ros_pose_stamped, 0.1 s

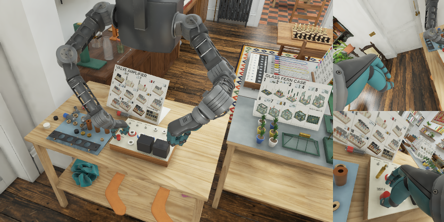R 356 -42 911, -3 -2 -100, -86 51 1, 45, tips 17 15 125, 24 74 125, 6 75 125, -10 40 66. L 652 371 1290, 2 -5 -100, -49 87 -5, 4, tips 15 -33 124, 16 -61 125, 7 -43 74, -10 -40 66. Base. Camera 1247 520 1936, -74 -24 -63, -33 94 3
right_pose: {position: {x: 0.3556, y: -0.0422, z: 0.9111}, orientation: {x: 0.494, y: -0.869, z: 0.001, w: 0.016}}
right_gripper: {position: 0.0446}
right_thumb: {thumb_x: 0.0170, thumb_y: 0.0151, thumb_z: 0.1250}
right_index: {index_x: 0.0239, index_y: 0.0745, index_z: 0.1253}
right_middle: {middle_x: 0.0061, middle_y: 0.0749, middle_z: 0.1252}
right_ring: {ring_x: -0.0098, ring_y: 0.0400, ring_z: 0.0656}
left_pose: {position: {x: 0.6525, y: 0.3709, z: 1.2898}, orientation: {x: -0.256, y: 0.966, z: -0.027, w: 0.002}}
left_gripper: {position: 0.0044}
left_thumb: {thumb_x: 0.0150, thumb_y: -0.0327, thumb_z: 0.1240}
left_index: {index_x: 0.0158, index_y: -0.0608, index_z: 0.1253}
left_middle: {middle_x: 0.0066, middle_y: -0.0433, middle_z: 0.0740}
left_ring: {ring_x: -0.0100, ring_y: -0.0401, ring_z: 0.0658}
base: {forward: 0.0000, left: 0.0000, turn_left: 0.000}

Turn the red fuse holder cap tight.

right_pose: {position: {x: 0.3482, y: -0.0446, z: 0.9111}, orientation: {x: 0.494, y: -0.869, z: 0.000, w: 0.018}}
right_gripper: {position: 0.0283}
right_thumb: {thumb_x: 0.0185, thumb_y: 0.0234, thumb_z: 0.1240}
right_index: {index_x: 0.0239, index_y: 0.0746, index_z: 0.1253}
right_middle: {middle_x: 0.0061, middle_y: 0.0756, middle_z: 0.1252}
right_ring: {ring_x: -0.0098, ring_y: 0.0399, ring_z: 0.0655}
left_pose: {position: {x: 0.6520, y: 0.3709, z: 1.2895}, orientation: {x: -0.256, y: 0.966, z: -0.027, w: 0.002}}
left_gripper: {position: 0.0050}
left_thumb: {thumb_x: 0.0151, thumb_y: -0.0331, thumb_z: 0.1241}
left_index: {index_x: 0.0152, index_y: -0.0600, index_z: 0.1254}
left_middle: {middle_x: 0.0066, middle_y: -0.0432, middle_z: 0.0740}
left_ring: {ring_x: -0.0100, ring_y: -0.0402, ring_z: 0.0658}
